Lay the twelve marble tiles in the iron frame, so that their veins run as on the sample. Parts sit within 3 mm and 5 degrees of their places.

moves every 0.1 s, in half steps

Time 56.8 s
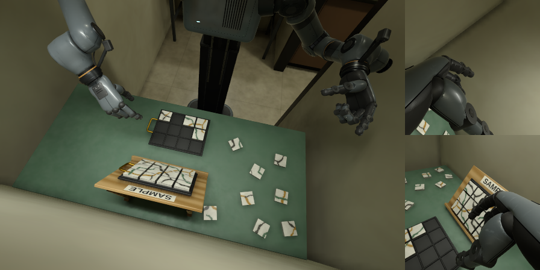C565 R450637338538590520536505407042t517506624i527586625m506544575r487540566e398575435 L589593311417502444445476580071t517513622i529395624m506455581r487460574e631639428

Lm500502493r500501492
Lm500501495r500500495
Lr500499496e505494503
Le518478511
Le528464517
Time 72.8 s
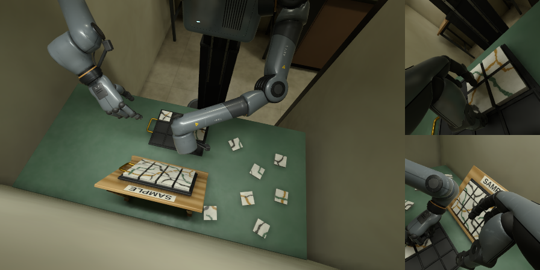C565 R450637338538590520536505407042t517506624i527586625m506544575r487540566e398575435 L491695345483597514491513401035t517488624i527418625m506456564r487458557e567631357

Lm500500506r500501505
L501500502m500500506r500501506
Lm500500505r500501505
Lm500500504
Lm500500503
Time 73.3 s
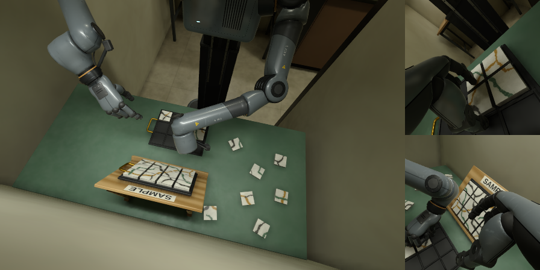C565 R450637338538590520536505407042t517506624i527586625m506544575r487540566e398575435 L491695345483597514491513401040t516492624i527415625m506456574r487460566e567631357

Lr500500501
hold
L501492502494498502500t500502500i500498500
L501476504482496503500
L505470503481494499500t500501500
L511476501489488491500
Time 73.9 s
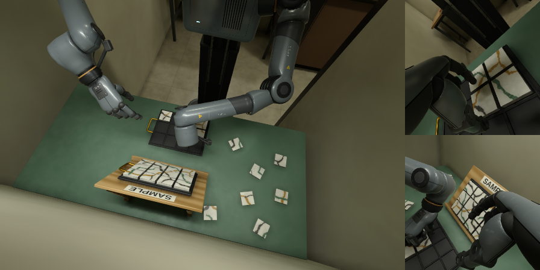C565 R450637338538590520536505407042t517506624i527586625m506544575r487540566e398575435 L491691345482598504494503400042t516494624i527414625m506456575r487460567e573631356

L517484495495478476500
L524488489496466459500
L529490485500456444500
L537492483506450436500
L544498479512444434500
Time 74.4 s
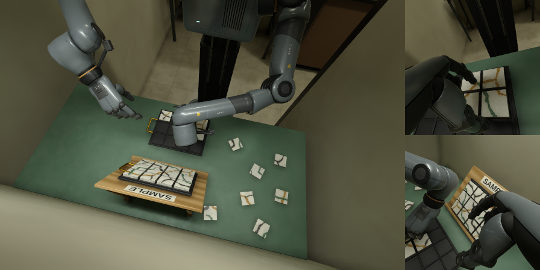C565 R450637338538590520536505407042t517506624i527586625m506544575r487540566e398575435 L500688342522597504527498404042t516494624i527414625m506456575r487460567e570628354

L551502474517440439500
L560504472521432450500
L572506470520426463500
L585506468515418479500e602512505
L591502471505414494500e648514520
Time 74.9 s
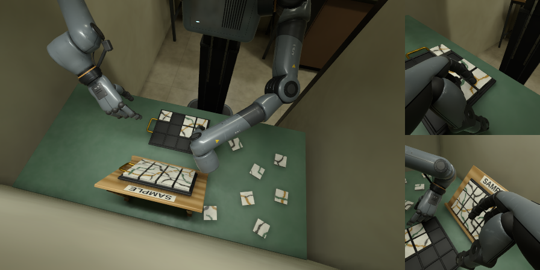C565 R449637338538590520536505407042t517506624i527586625m506544575r487540566e398574435 L518688336542578545580492440042t516494624i527414625m506456575r487460567e579628354

L594498474495414504500
L596498478485414507500
L590500479485416505500
L582506482490422501500
L571514485498432501500
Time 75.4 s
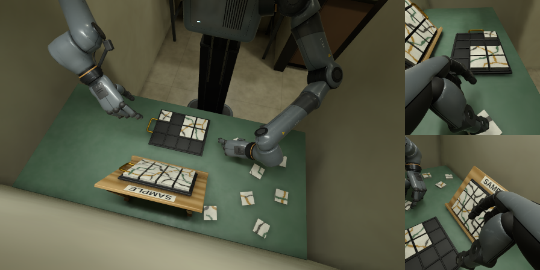C565 R450637338538590520536505407042t517506624i527586625m506544575r487540566e398575435 L542689329498584554599493515042t516494624i527414625m506456575r487460567e621629372

L557520487502446501500
L541524490506462500500
L525526494506476500500
L514522498504486501500
L506510498
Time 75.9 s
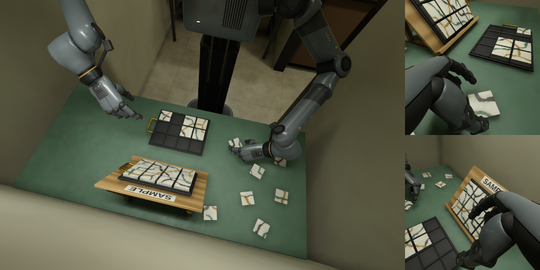C565 R450637338538590520536505407042t517506624i527586625m506544575r487540566e398575435 L551694327479582553588492547042t516494624i527414625m506456575r487460567e630628382

hold
hold
hold
L495514510
L493526519500498500500t501499500i500502500
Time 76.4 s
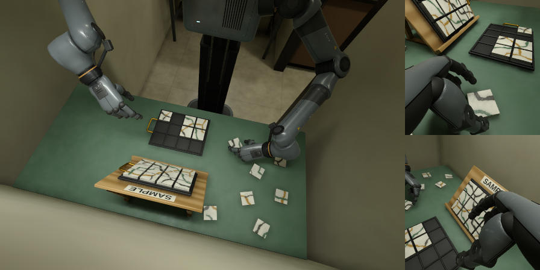C565 R450637338538590520536505407042t517506624i527586625m506544575r487540566e398575435 L550696328479582553588492547042t516494624i527414625m506456575r487460567e629629383

L493528519t501498500i500504500
L495524512t500493500i499508500m500500498r500500498
L497518505t500497500i500504500m500501500r500499500
L499512502t500493500i500505500m500500501r500500501
Lt500498500i500505500m500500501r500500501
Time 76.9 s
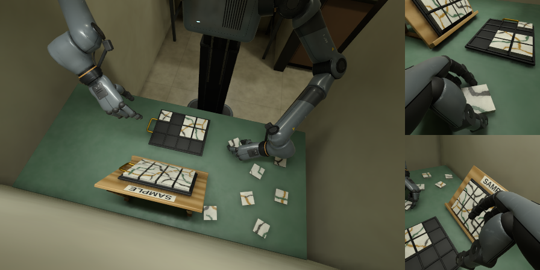C565 R450637338538590520536505407042t517506624i527586625m506544575r487540566e398575435 L550701330478582553588493548033t517488624i527420625m506456575r487460567e628631384

Lt500498500
L502502499t499497500i500499500
Lt500496500i500505500m500500499r500500499
Lt500490499i499511498m500500497r500500497
Lt501485498i499516497
L500498500t500485498m500500497r500500497
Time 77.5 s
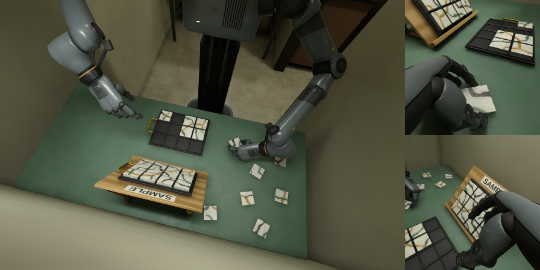C565 R450637338538590520536505407042t517506624i527586625m506544575r487540566e398575435 L550701330478582553588492548030t517487624i526424625m506456572r487460564e628631384

L500486500t500483498i499516497m500500497r500500497e508488498
L498470501m500500497r500500497
L489458505501496502500t503484498m500500497r500500497
L475454514501490502500
L447456526502478501500t504485498i499515497m500500497r500499497
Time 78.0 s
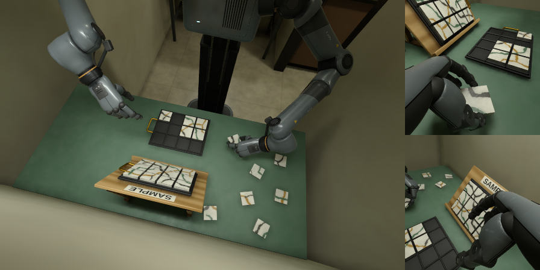C565 R450637338538590520536505407042t517506624i527586625m506544575r487540566e398574435 L546692332475582552585493553030t515486623i526424625m506456568r487460560e632627385

L422462538507468502500
L406478549507460504500t504486498i499514497m500500497r500499498
L401494553506458505500i499514498m500500497r500499498
L395498554504458505500m500499498e470566553
L393498555501458504500r500499499e445594575
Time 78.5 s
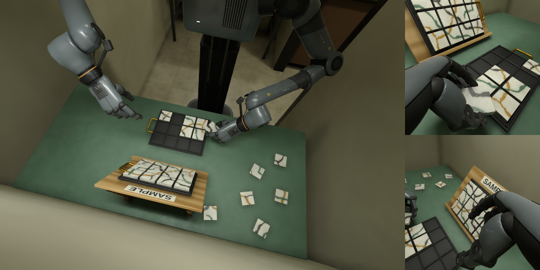C565 R450637338538590520536505407042t517506624i527586625m506544575r487540566e398574435 L519688345454578543561492579030t517486623i526424625m506456564r487458557e630634394

L392498557498456501500e416608596
L390498558497454497500t502488499i499513498
L391500555496456493500
L396502552495458491500t502489499i499512498
L411506543496464493500
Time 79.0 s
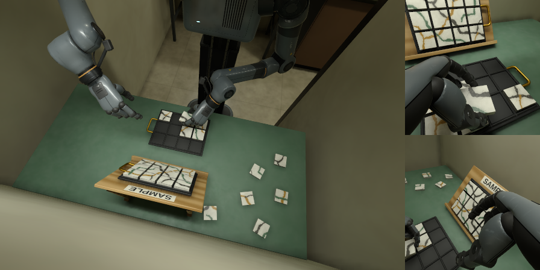C565 R450637338538590520536505407042t517506624i527586625m506544575r487540566e398575435 L491689359444580521525492597031t517487623i526424625m506455564r486457556e601658421

L431510535496472495500i499511498e417516552
L455514524499482496500e457506517
L475514514499490498500e480502502
L489510505e492502500
Le500502500
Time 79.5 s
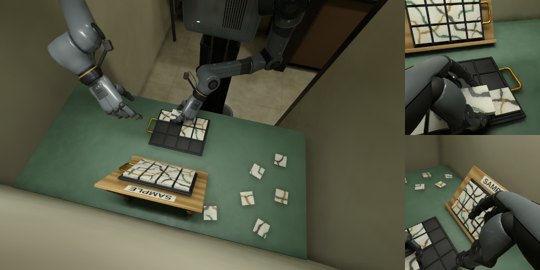C565 R450637338538590520536505407042t517506624i527586625m506544575r487540566e398574435 L482692363444582513513493599031t517487623i526424625m506455564r486457556e589661427

hold
hold
L502514501504496484500e496502472
L505528503506492471500e488504445
L500522500506494471500e486504438
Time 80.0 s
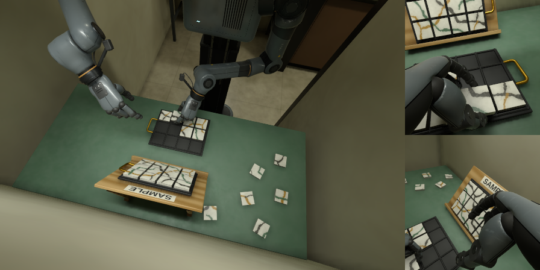C565 R450637338538591520536505407042t517506624i527586625m506544575r487540566e398574435 L483696363455588514508489599031t517487623i526424625m506455564r486457556e588661421

L497512497506498477500t502491500i499509499e485502442
L492502494t501497500i500503500e489500455
L492500494501500496500t500501500i500499500e495500468
L495500497i500499500e497500482
Lt500502500i500498500
